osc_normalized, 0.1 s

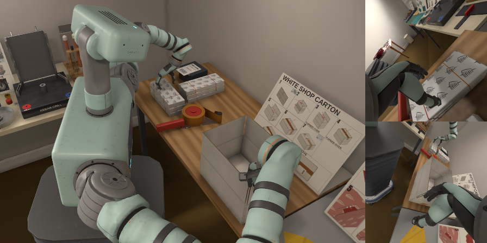R 420 -136 292, 0 -21 -98, 0 98 -21, 53, tips 13 6 104, 18 72 105, 4 72 105. L 207 681 108, 8 3 -100, 92 39 9, 62, tips 12 -2 104, 18 -77 105, 3 -77 105. Base. Camera 190 -684 997, 5 77 -64, 100 -7 0

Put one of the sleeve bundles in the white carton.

[0.000, 0.002, 0.000, 0.000, 0.000, 0.000, -0.30, 0.000, 0.000, 0.000, 0.000, 0.000, 0.000, 0.000, 0.000, 0.000, 0.003, 0.001, -0.085, 0.000, 0.000, 0.000, -1.00, 0.006, 0.034, -0.018, 0.000, -0.037, -0.018, 0.000, -0.036, -0.018, 0.000, 0.000, 0.000]
